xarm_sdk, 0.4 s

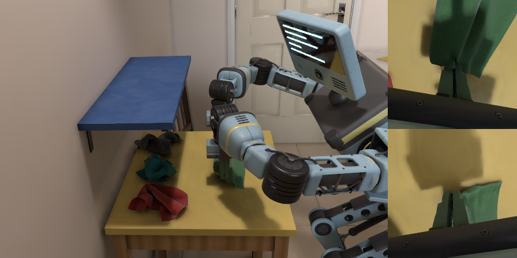R 564 -115 41, 1 0 -100, -100 0 -1, 5. L 557 111 39, 1 1 -100, -100 0 -1, 2. Base. Camera 561 1156 715, 8 -90 -44, -100 -6 -5
right.set_servo_cartesian([564.4, -114.8, 40.9, -179.6, 0.2, -89.8])
right.set_gripper_position(35)
left.set_servo_cartesian([556.7, 111.1, 39.2, -179.2, 0.6, -89.8])
left.set_gripper_position(17)
base.move(0.0, 0.0, 0.0)

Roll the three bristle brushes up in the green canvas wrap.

right.set_servo_cartesian([567.0, -115.6, 51.9, -177.6, 0.3, -89.8])
right.set_gripper_position(33)
left.set_servo_cartesian([560.2, 109.3, 51.4, -177.2, 0.1, -89.7])
left.set_gripper_position(23)
